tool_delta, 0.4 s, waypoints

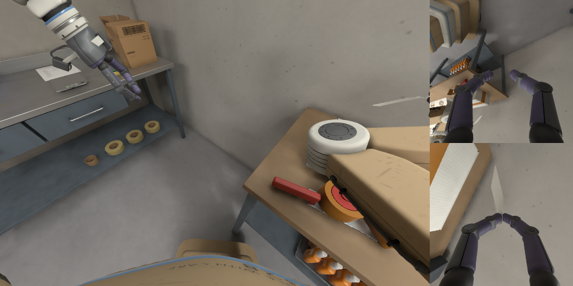R 518 178 303, 36 40 84, -18 -86 48, 0, tips 0 -6 146, 0 7 147. L -217 202 364, 36 93 12, -32 0 95, 29, tips 0 23 146, 0 -22 147. Base. Head 4 48. Camera 453, 0 75 67, 100 0 0

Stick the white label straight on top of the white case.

R490555491494499500500t500505497i500492496 L500500500500500500501t500500500i500500500 B500500500
